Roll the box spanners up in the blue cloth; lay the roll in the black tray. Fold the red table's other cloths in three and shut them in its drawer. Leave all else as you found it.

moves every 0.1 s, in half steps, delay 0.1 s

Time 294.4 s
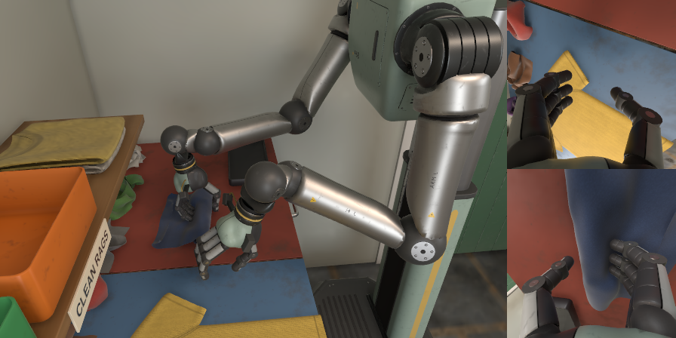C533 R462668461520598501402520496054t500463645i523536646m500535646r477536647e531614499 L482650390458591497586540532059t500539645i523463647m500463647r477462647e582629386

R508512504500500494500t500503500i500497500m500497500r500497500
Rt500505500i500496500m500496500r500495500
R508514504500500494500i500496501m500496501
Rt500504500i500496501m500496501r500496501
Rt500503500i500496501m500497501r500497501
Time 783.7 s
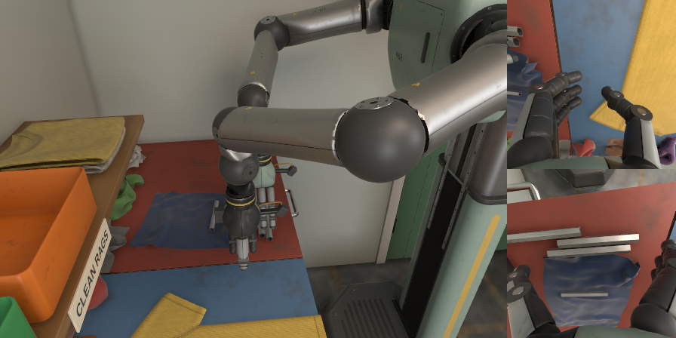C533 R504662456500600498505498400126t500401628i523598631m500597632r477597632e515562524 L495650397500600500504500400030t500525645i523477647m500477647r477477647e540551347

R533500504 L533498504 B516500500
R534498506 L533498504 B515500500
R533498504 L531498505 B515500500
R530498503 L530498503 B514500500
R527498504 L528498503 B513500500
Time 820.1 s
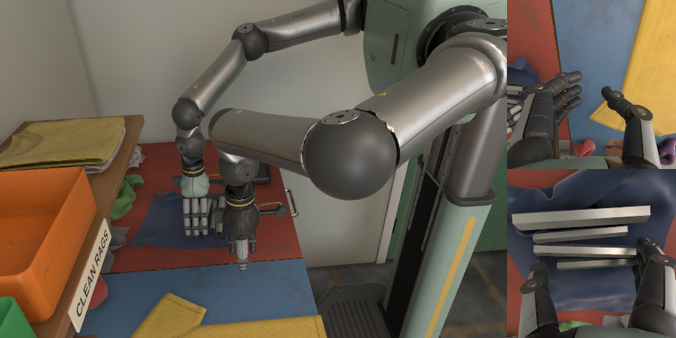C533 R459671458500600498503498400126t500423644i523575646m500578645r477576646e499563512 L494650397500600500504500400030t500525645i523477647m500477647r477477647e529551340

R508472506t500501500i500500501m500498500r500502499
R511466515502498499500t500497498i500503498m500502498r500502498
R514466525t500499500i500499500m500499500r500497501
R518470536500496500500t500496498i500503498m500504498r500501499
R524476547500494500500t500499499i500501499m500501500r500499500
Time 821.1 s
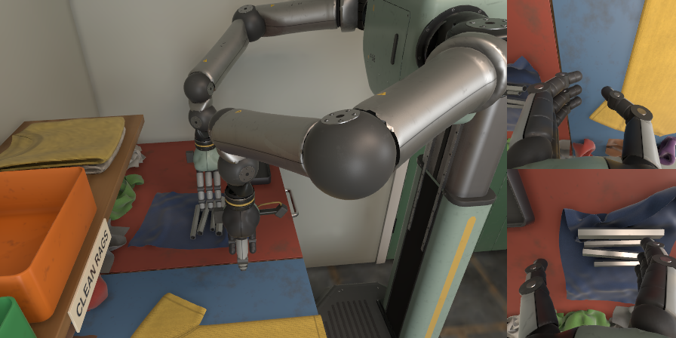C533 R468659475500600500509500400126t500421643i523578644m500578645r477578645e500555534 L494650397500600500504500400030t500525645i523477647m500477647r477477647e529551340

R527486556502494499500t500503502i500497501m500498501r500497501
R526486553501494497500t500501501i500496502m500499501r500498501
R524488547499494498500t500504502i500496502m500495502r500496502
R519492540500496500500i500499500m500497501r500498501
R514492531t500501500i500499500m500498501r500499500
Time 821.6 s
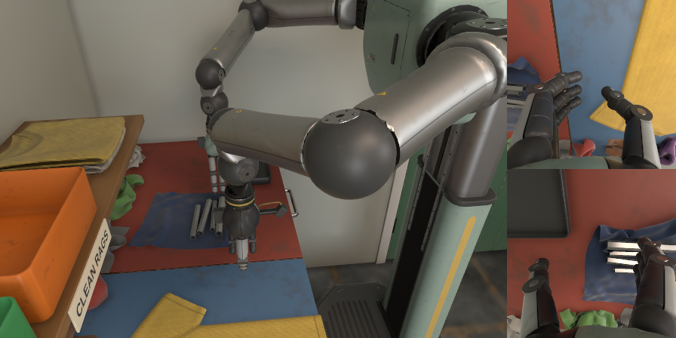C533 R475656490500600500516500401126t500423645i523574646m500575646r477575646e505551551 L494650397500600500504500400030t500525645i523477647m500477647r477477647e529551340

R509494516t500501500i500498500r500499500
Rt500505502i500496502m500497502r500497502
Rt500499500i500499500m500499500r500499500
Rt500500499i500501500
Rt500499499
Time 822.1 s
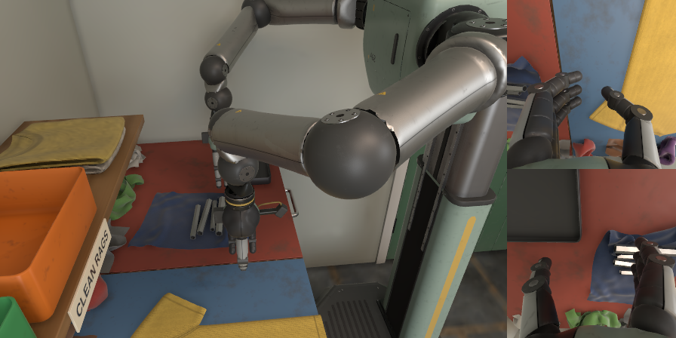C533 R476655493500600500516500401126t500426646i523571647m500573647r477572647e506551553 L494650397500600500504500400030t500525645i523477647m500477647r477477647e529551340

hold
R503498501r500501500
hold
hold
hold
Rt500499500
Rm500501500r500501500
Ri500501500
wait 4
R502500499500496500500t500501500i500498500m500499500r500498500 L502498506
R504500499500490500500t500502500m500498500 L502500512500502500500e487490513
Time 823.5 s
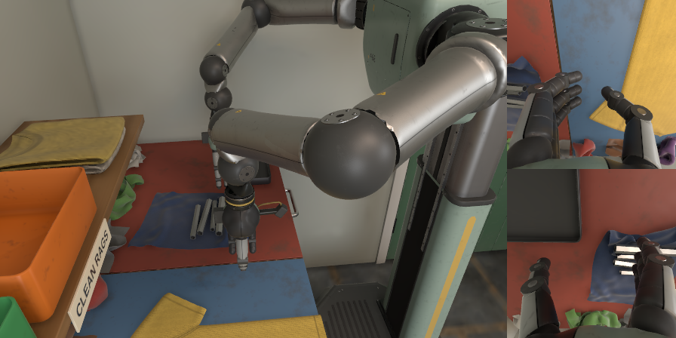C533 R476655493500600500516500401126t500425645i523574646m500574646r477574646e506551553 L494650397500600500504500400030t500525645i523477647m500477647r477477647e529551340

R503502497500486500500t500503500i500499500m500499500r500499500 L503500516500506500500e487488513
R503502495500482500500t500505502i500498501m500498501r500498501 L502500518500506500500e486490515
R503502495500480500500t500501500i500499500m500499500r500499500 L502500520500506500500e485494518
R503502495501478502500t500504500i500495500m500495500r500495500 L501500521500508500500
R503500495501478502500 L503500522500508500500
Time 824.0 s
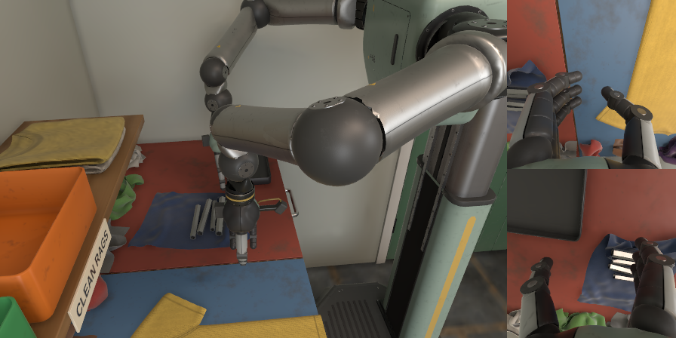C533 R476656492501600500531500405125t500429646i523571647m500571647r477571647e505551551 L495650402501600500499500400030t500525645i523477647m500477647r477477647e526549343

R503500495500478500500t500504500i500495500m500495500r500495500 L504502524501508502500
R504502494500478500500t500506500i500496500m500496500r500496500e494492487 L504502524501508502500
R504502494500478500500t500504500i500495500m500495500r500495500 L502500525500506500500
R502502493500478500500t500506500i500493500m500493500r500493500 L501500523500506500500
R503502495500478500500t500507499i500495499m500495499r500495499 L501502523500508500500
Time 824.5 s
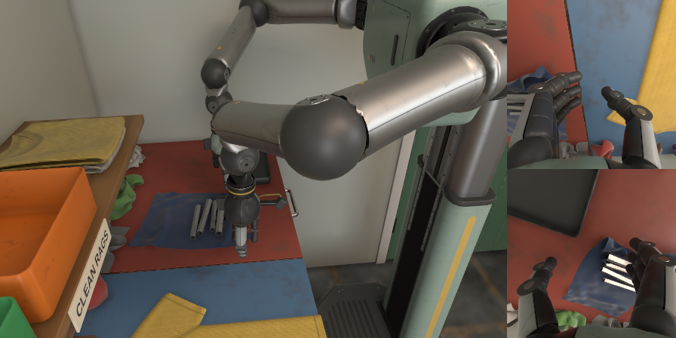C533 R476657491500600501551501414110t500435646i523563647m500563647r477563647e504549549 L495651408500600500492500400030t500525645i523477647m500477647r477477647e523550347

R504502494500478500500t500508499i500494499m500496499r500496499 L503502522500508500500
R504502494498478501500t500507500i500496500m500496500r500496500 L503500522500508500500
R502502493498478501500t500507500i500495500m500495500r500495500 L503500522500506500500
R502502493500478500500t500507500i500494500m500493500r500493500 L504500524500506500500
R503502495500478500500t500507500m500495500r500495500 L502502525500508500500
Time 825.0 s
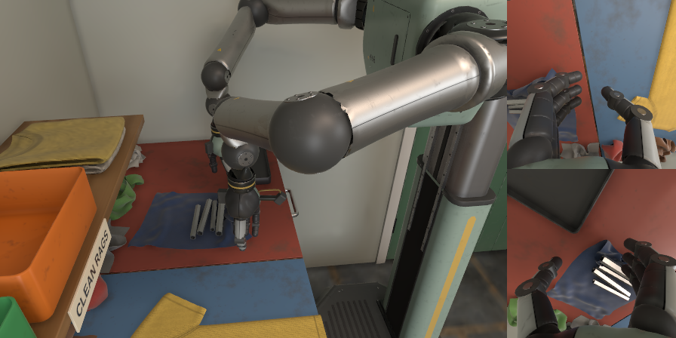C533 R477658489500600500568500426093t500445645i523555647m500555647r477555647e503549548 L495652414500600500485500401030t500525645i523477647m500477647r477477647e520551352

R504502494500478500500t500507500i500494500m500494500r500494500 L501502523500508500500
R504502494500478500500t500506499i500494500m500494500r500494500 L503502522501508502500
R503502495501478502500t500506499i500493500m500493500r500493500 L503502522501508502500
R503504495500476500500t500506500 L503504522500508500500
R502504493499474498500t500506500i500495500m500494500r500495500 L503506522500510500500
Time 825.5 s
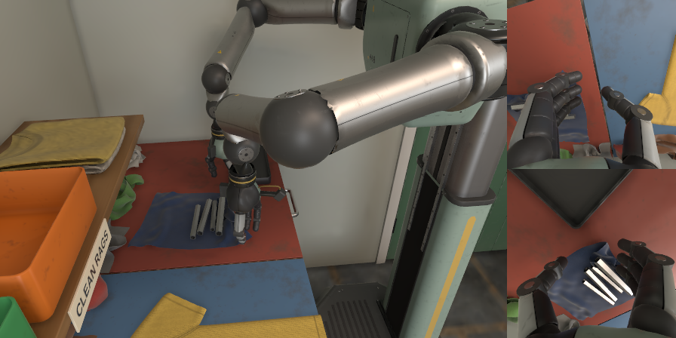C533 R477659488500600500582500442075t500454645i523546646m500546646r477546646e502549546 L495653420500600500478500403030t500525645i523477647m500477647r477477647e517552357

R502506493499472498500t500506500i500495500m500495500r500495500 L502506520500512500500
R503506495500472500500t500507500i500493500m500494500r500494500 L501508521500512500500
R504506494500472500500t500504500m500495500r500495500 L501508521500512500500
R504504494499472498500t500505500i500494500m500494500r500494500e495494485 L502508520500512500500e489500525
R503504495499472498500t500505500i500495500m500495500r500495500 L502510520500512500500
